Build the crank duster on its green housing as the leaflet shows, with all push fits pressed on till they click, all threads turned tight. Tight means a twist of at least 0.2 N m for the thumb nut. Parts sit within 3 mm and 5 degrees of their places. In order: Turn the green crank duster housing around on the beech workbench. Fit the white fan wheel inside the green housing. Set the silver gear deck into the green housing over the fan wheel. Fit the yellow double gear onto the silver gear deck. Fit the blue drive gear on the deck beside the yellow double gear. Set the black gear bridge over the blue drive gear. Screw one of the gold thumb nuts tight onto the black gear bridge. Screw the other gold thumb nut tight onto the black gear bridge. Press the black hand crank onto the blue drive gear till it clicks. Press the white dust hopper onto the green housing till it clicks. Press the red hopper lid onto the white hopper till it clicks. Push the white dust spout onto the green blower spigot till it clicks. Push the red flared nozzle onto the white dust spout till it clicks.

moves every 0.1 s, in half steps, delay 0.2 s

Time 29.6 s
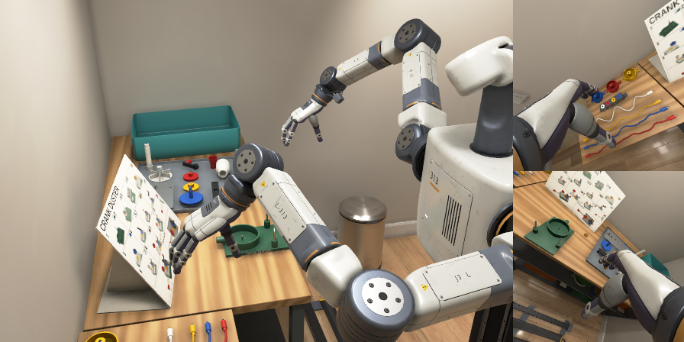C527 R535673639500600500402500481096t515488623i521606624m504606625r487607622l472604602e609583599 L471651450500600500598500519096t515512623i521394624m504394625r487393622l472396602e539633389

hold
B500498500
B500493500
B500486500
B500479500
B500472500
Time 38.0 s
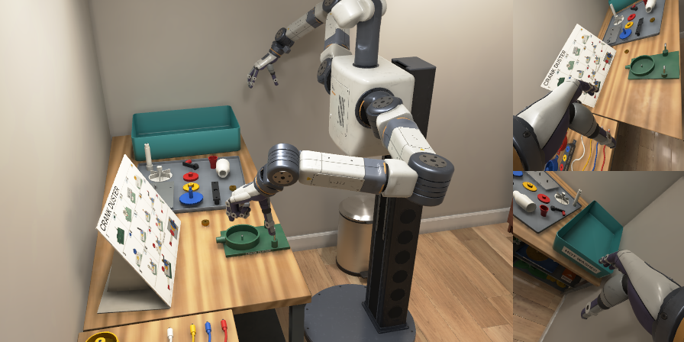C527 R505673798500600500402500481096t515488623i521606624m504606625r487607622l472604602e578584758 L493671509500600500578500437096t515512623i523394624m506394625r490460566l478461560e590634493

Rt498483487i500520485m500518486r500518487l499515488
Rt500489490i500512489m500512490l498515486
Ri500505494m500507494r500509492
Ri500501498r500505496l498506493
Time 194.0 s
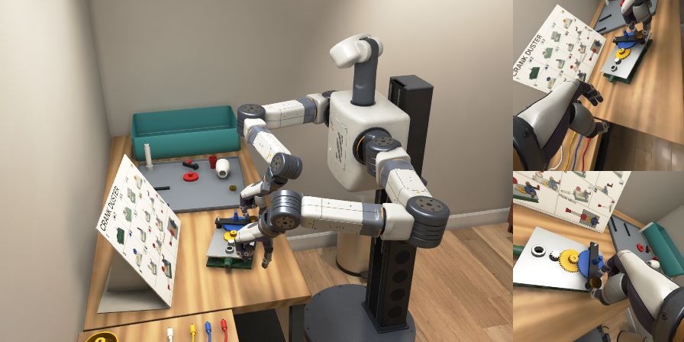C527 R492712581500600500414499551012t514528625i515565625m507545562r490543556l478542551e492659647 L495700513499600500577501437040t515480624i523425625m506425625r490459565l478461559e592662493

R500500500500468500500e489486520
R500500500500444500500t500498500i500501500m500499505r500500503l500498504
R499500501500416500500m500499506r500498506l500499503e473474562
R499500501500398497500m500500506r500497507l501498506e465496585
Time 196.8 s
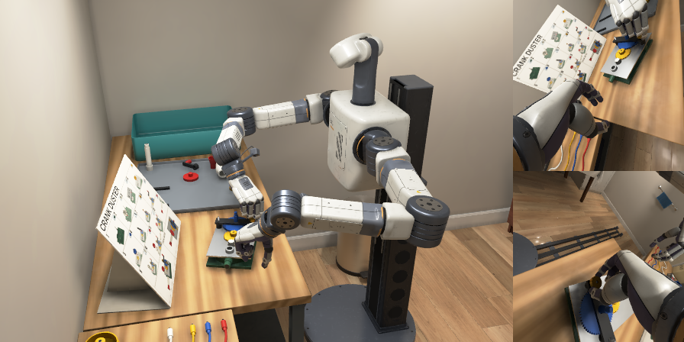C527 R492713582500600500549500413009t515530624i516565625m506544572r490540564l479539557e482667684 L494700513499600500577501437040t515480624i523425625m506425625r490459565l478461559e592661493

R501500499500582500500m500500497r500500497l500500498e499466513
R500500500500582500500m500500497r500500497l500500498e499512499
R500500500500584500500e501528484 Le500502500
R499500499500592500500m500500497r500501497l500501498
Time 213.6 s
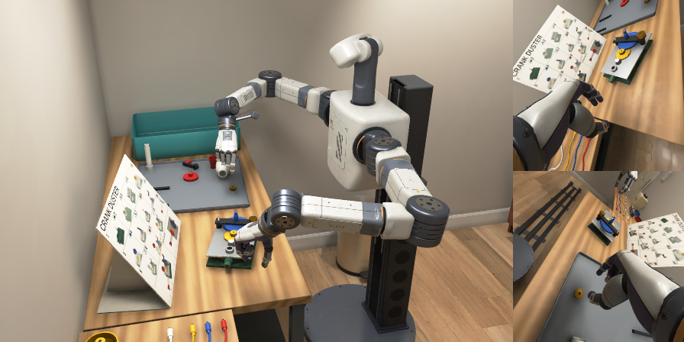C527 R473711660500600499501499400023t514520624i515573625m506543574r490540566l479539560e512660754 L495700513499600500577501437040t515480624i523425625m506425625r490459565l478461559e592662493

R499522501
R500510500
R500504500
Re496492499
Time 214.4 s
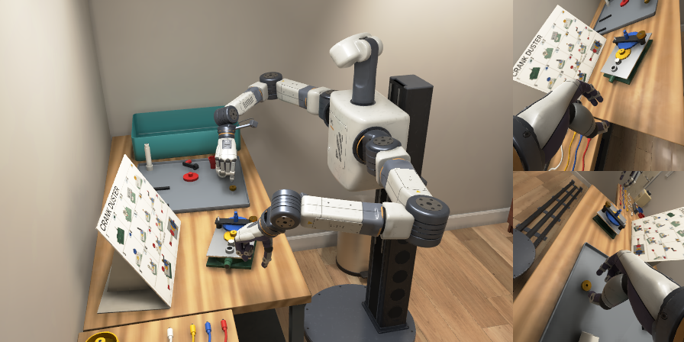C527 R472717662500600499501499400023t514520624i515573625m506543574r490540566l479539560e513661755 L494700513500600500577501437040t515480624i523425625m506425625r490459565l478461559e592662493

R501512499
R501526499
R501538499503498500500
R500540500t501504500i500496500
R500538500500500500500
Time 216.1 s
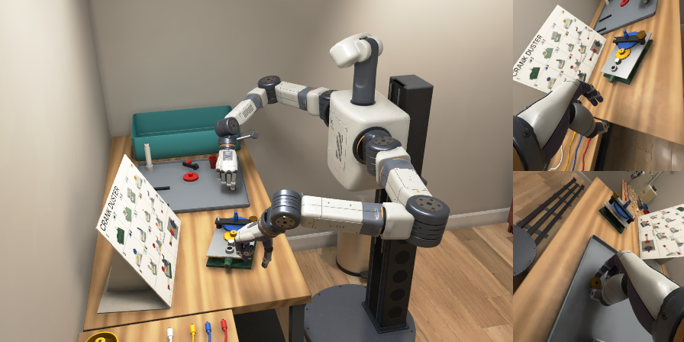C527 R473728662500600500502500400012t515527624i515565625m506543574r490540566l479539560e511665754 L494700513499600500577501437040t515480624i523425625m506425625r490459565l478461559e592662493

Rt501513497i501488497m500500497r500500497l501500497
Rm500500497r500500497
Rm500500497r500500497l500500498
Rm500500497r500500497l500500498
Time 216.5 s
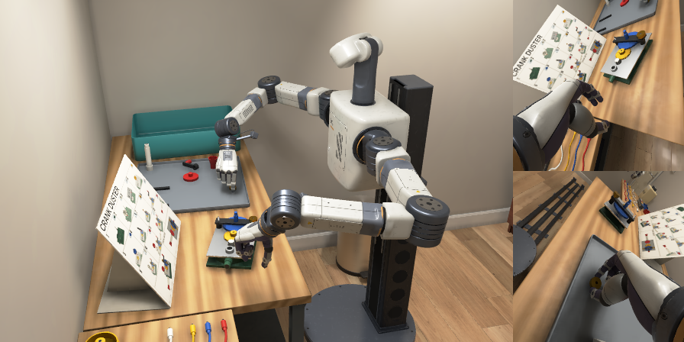C527 R473728662500600500502500400010t515528624i515564625m506543571r490540562l479539556e511665754 L494700513499600500577501437040t515480624i523425625m506425625r490459565l478461559e592662493

hold
R500492497t502512497i502488496m500500497r500501497l500501498
R498480490
R498470470m500500497l500501498
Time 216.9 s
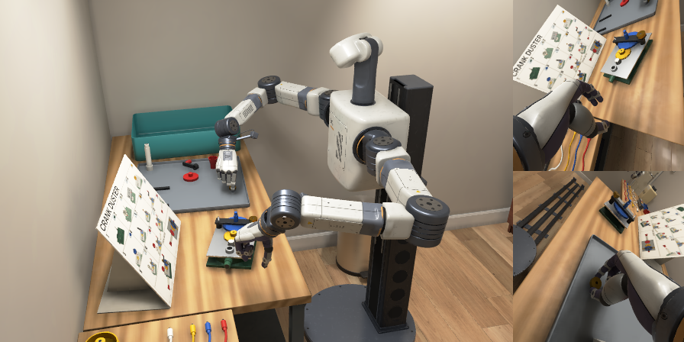C527 R473728662500600500502500400010t515528624i515564625m507544567r490540559l479539554e511665754 L494700513500600500577501437040t515480624i523425625m506425625r490459565l478461559e592662493

R495468441
R493468414500498500500m500501498r499501499l500501499e444482445
R491470401e438480431
R491470398e439484422
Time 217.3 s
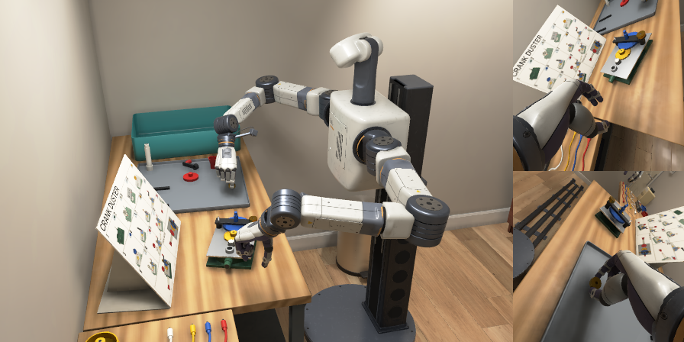C527 R472722653500600500502500400010t515528624i515563625m507544564r490541557l479540552e504663746 L495700513499600500577500437040t515480624i523425625m506425625r490459565l478461559e592662493

R491470398m500501499r500502499l500501499e445484418
R491470398e450480415
R492472397500498500500
R491470396
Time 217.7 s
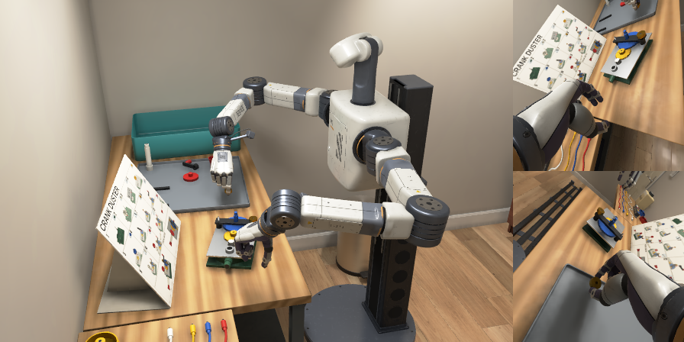C527 R469716631500600500503500400011t515528624i515563625m507545563r490542556l478542551e492659729 L494700513500600500577500437040t515480624i523425625m506425625r490459565l478461559e592662493

R491470396
R491470398e474484408
R491470398e479482402
R492474403499498501500e487482406
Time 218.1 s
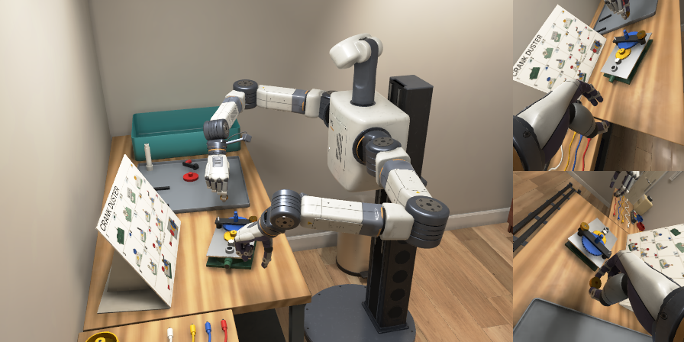C527 R467710609501600501504501400011t515528624i515563625m507545562r490543556l478542551e484656709 L494700513500600500577500437040t515480624i523425625m506425625r490459565l478461559e592662493

R493482411
R495492429
R497508459
R498514485
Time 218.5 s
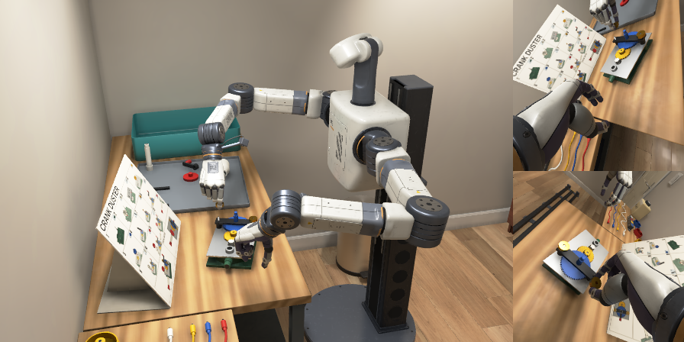C527 R465705588500600501505501400011t515528624i515563625m507545562r490543556l478542551e482654690 L494700513500600500577500437040t515480624i523425625m506425625r490459565l478461559e592662493

R498512496
R499506501
hold
hold
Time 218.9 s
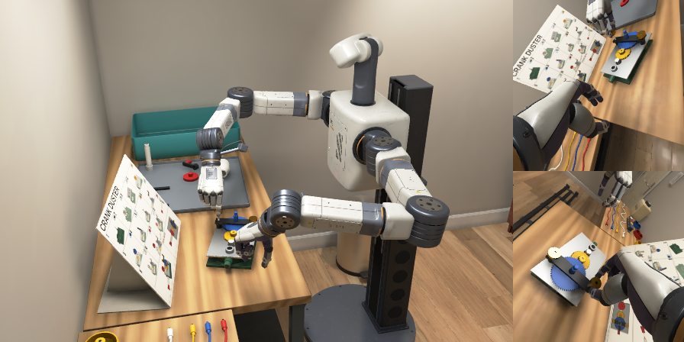C527 R465707585500600501505501400011t515528624i515563625m507545562r490543556l478542551e482656688 L494700513500600500577500437040t515480624i523425625m506425625r490459565l478461559e592662493

R500500500
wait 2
R500502500
R500508500
R499512499499500499500
R499512499
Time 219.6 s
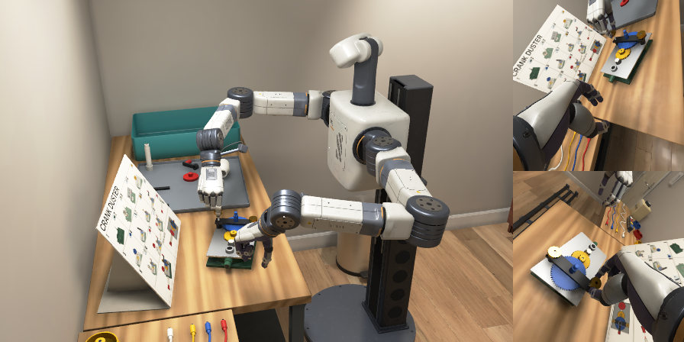C527 R465708585500600500505500400011t515528624i515563625m507545562r490543556l478542551e482656688 L494700513499600500577501437040t515480624i523425625m506425625r490459565l478461559e592662493

R500510500
R500510500
R500512500
R500512500
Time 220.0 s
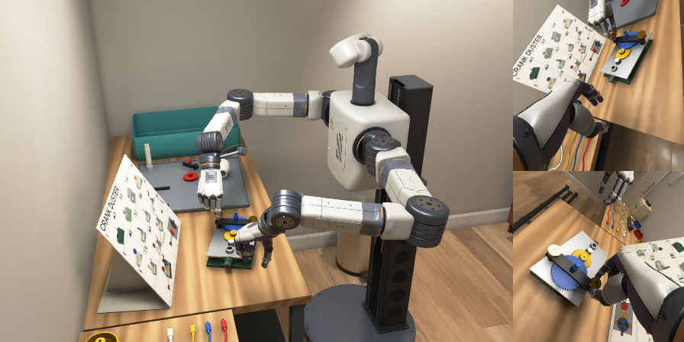C527 R465710585501600500505500400011t515528624i515563625m507545562r490543556l478542551e482658688 L494700513500600500577501437040t515480624i523425625m506425625r490459565l478461559e592662493

R500510500
R500500500
hold
Rt500513497
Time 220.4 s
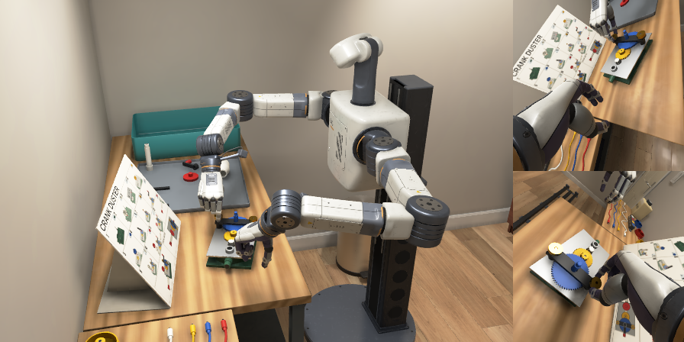C527 R465712585500600500505500400011t516528624i515563625m507545562r490543556l478542551e482659688 L495700513499600500577501437040t515480624i523425625m506425625r490459565l478461559e592662493

hold
hold
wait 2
R500500500500506500500
R500500500500514500500
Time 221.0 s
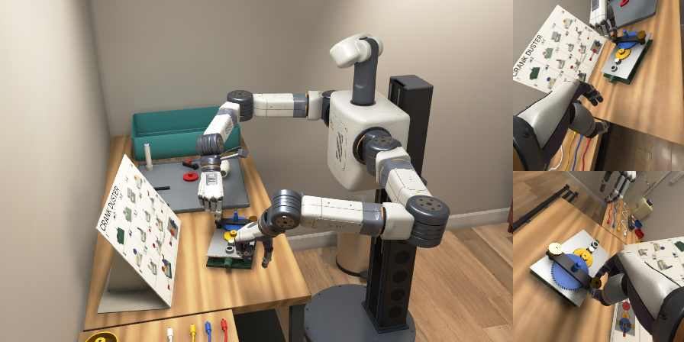C527 R465711585501600500505500400011t515528624i515563625m507545562r490543556l478542551e482659688 L494700513499600500577501437040t515480624i523425625m506425625r490459565l478461559e592662493

R500500500500528500500
R500500500500542500500
R500502500500556500500
R500502500500568500500e504464496
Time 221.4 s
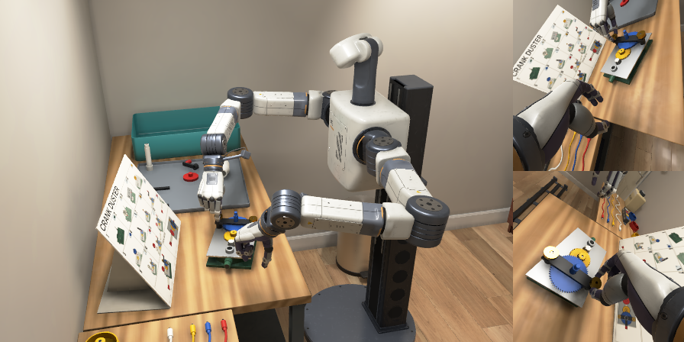C527 R465711585501600500485500401011t514528624i515563625m507545562r490543556l478542551e482654689 L494700513499600500577501437040t515480624i523425625m506425625r490459565l478461559e592662493

R500502500500576500500e500504489
R500502500500588500500t503512497e496536477
R500500500500598500500
R500500500500602500500
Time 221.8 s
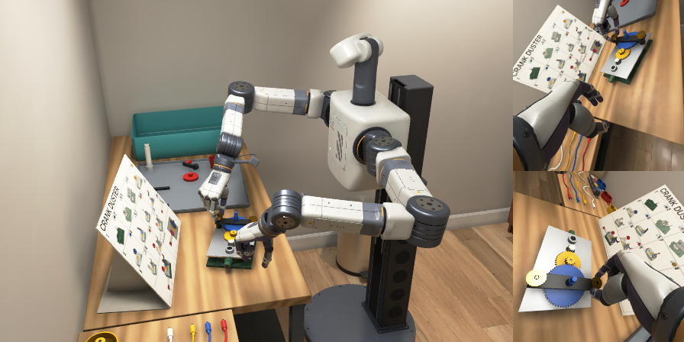C527 R465712585500600500435500424010t513529624i515564625m507545562r490543556l478542551e482653687 L495700513499600500577501437040t515480624i523425625m506425625r490459565l478461559e592662493

R500500500501602501500
R500500500501602501500e517494412
R501500499501600501500e521514407
R501500499501600499500
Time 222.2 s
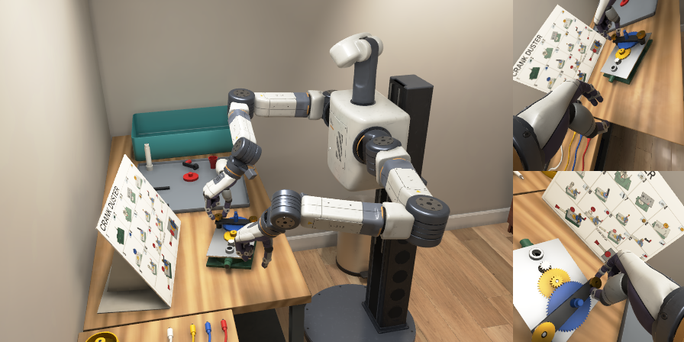C527 R465711585500600499401500488011t514529624i515564625m507545562r490543556l478542551e484653671 L495700513500600500577500437040t515480624i523425625m506425625r490459565l478461559e592662493

R500502500501602499500t504513497i502489497
R501502499501602499500e537518414
R503500500501590499500t503508498i501493498
R501502501501560499500t500501500i499499500
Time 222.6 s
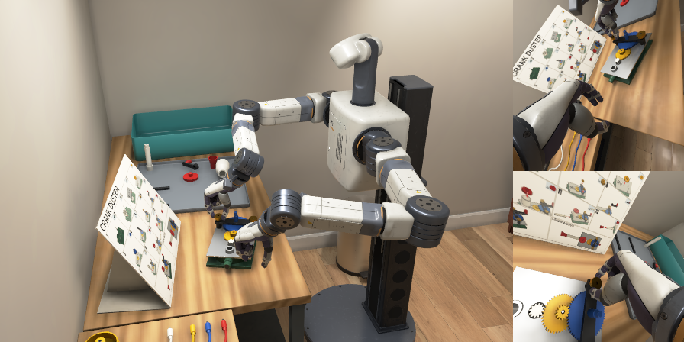C527 R465711585499600499418500558010t514529624i516564625m507545562r490543556l478542551e489658653 L494700513499600500577500437040t515480624i523425625m506425625r490459565l478461559e592662493

R501502501501530499500t500498500i500501500
R501502501500504500500t500496500i500503500
R501502501500486500500t500496500i500503500
R500500500500468500500
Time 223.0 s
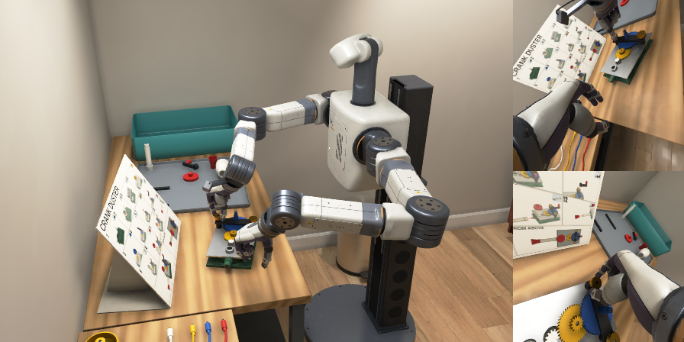C527 R465712585499600500437499577014t514527624i516566625m507545562r490543556l478542551e493660647 L494700513500600500577500437040t515480624i523425625m506425625r490459565l478461559e592662493

R499498499500448500500t500498500i500502500m500499503r500499502l500499502
R500500500501420499500t501499500m500498507r500497504l500499503e471476563
R500502500501400499500m500498508r500498506l501498506
R500500503499392499500t501500500m500499507r500499504l501499504e465502599
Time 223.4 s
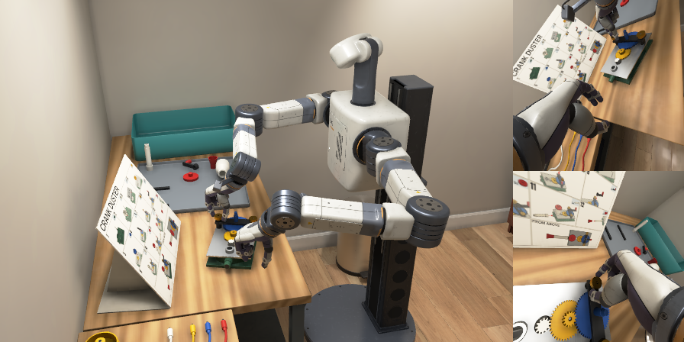C527 R465712585499600500412499548017t514524624i515569625m507544565r490542558l478541552e488658656 L494700513499600500577501437040t515480624i523425625m506425625r490459565l478461559e592662493

R500500503499390499500m500500502l500500503
R500500500499390499500m500500502r500500502l500500502
R500500500500390500500m500500502r500500502
R500500500499394499500r500500502
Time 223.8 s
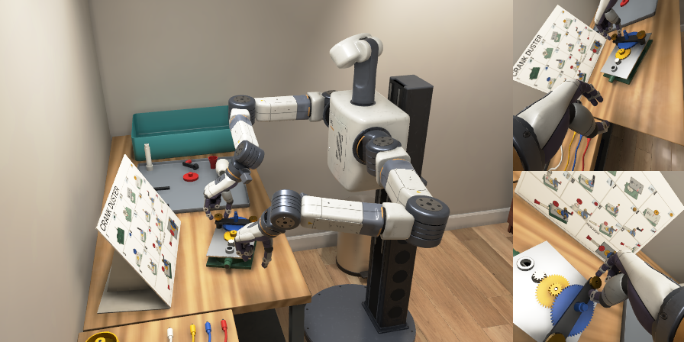C527 R465712585500600500405500470017t515524624i516569625m507543571r490541562l478540557e483658676 L494700513499600500577501437040t515480624i523425625m506425625r490459565l478461559e592662493

R500500500499400499500m499501502r500500502l500500501e497514562 Le501500501
R497500500499408499500r500500502
R497500500499416499500
R499500499499418499500i499500500
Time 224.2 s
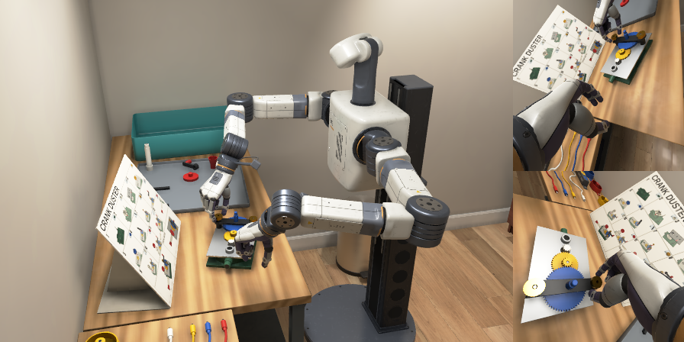C527 R465712585500600501451501413017t515524624i516569625m506543574r490540565l478540558e481661689 L494700513499600500577501437040t515480624i523425625m506425625r490459565l478461559e592662493

R499500499499418499500l501499501
R499500499499418499500
R499500499500412500500
R500500500500404500500
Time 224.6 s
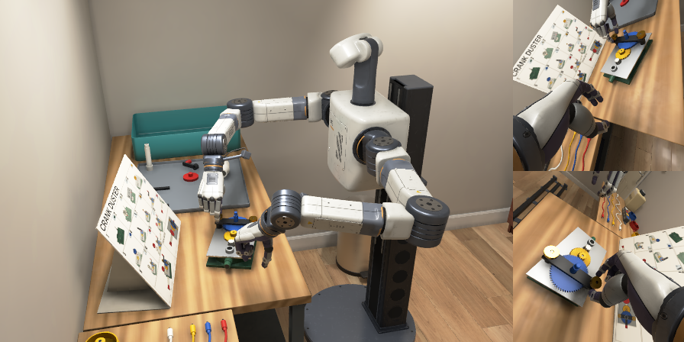C527 R465712585501600500508500400018t515524624i515570625m506544574r490540566l479539559e482668687 L494700513500600500577500437040t515480624i523425625m506425625r490459565l478461559e592662493

R501500499499416499500t500505500i500494500
R501500499499444501500e507494446
R500500500500476503500t500505500i500494500
R500500503500500500500t500499500i500494500
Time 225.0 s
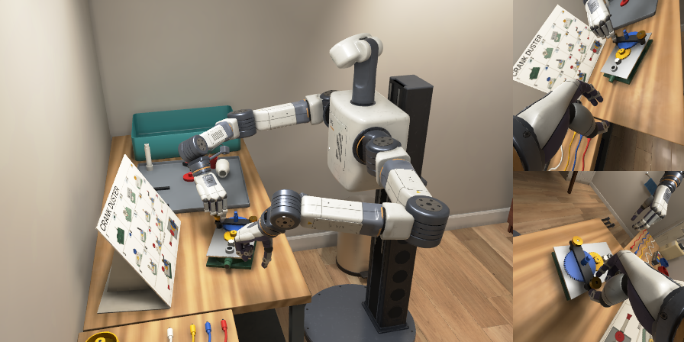C527 R465712585501600500561499421013t515526624i515566626m506544574r490540566l479539559e483671674 L494701513500600500577500437040t515480624i523425625m506425625r490459565l478461559e592662493

R499500501500518500500t500502499i500496499
R499500501500534500500t501508498i501492497m500500498r500500499l500500499
R499500501500554500500t501513497i502487496m500500497r500500497l500500497
R499500501500576500500t501513497i502487496l501500497e491476565
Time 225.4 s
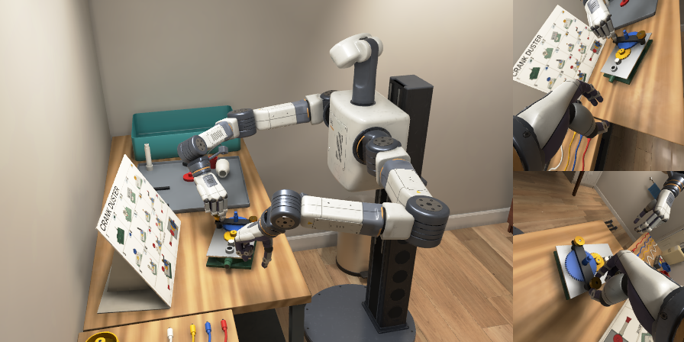C527 R465712585501600500553499415011t515527624i515564626m506544574r490540566l479539559e483671677 L494700513499600500577501437040t515480624i523425625m506425625r490459565l478461559e592662493

R499500501500588500500i502487496m500500497r500500497
R499500501499588501500t502512497m500500497r500500497l501501498e495446547
R499500501499582501500m500500497l500500498
R500500503500580500500m500500497r500500497l500500498e499482510
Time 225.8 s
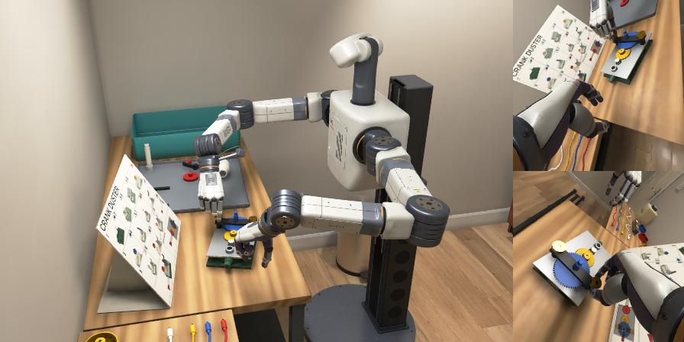C527 R465712585500600500496500400010t514528624i515564625m506544570r490540562l479539556e481664689 L495700513500600500577501437040t515480624i523425625m506425625r490459565l478461559e592662493

R501500501500584500500m500500497r500500497l500500498e500516494 Le500496500
R500500500500590500500
R500500500500596500500m500500497r500501498l500501498
R500500500501606501500
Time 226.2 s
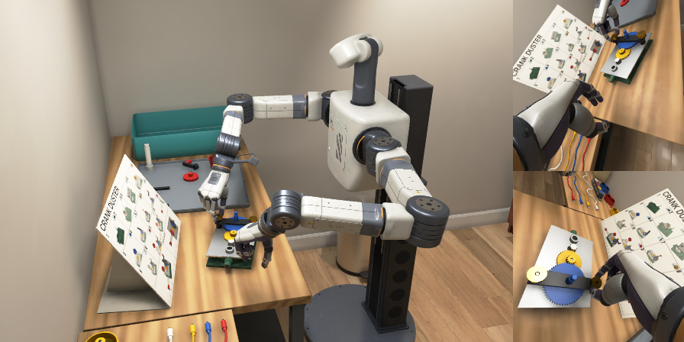C527 R465712585501600499439500421010t514529624i515564625m506544567r490540559l479540553e481662688 L494700513500600500577500437040t515480624i523425625m506425625r490459565l478461559e592662493

R500500500501610501500m500500497r500501498
R500500500501612501500
R500500500500612500500m500501498r499501499l500501499e522502397
R501500499501612499500
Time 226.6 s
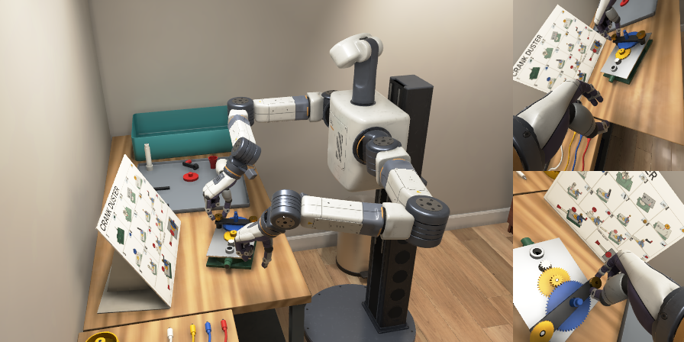C527 R465712585500600499401500487010t515528624i515563625m506544563r490541557l479540552e483662672 L494700513500600500577500437040t515480624i523425625m506425625r490459565l478461559e592662493

R501500499503612500500e536492397
R503500500503610500500t502511497i502490497r500501499e542482402 Le500496500
R503498500503582500500t501504499i501496499
R503500500501546499500t501499500i500501500r500499500e521498460 Le500504500
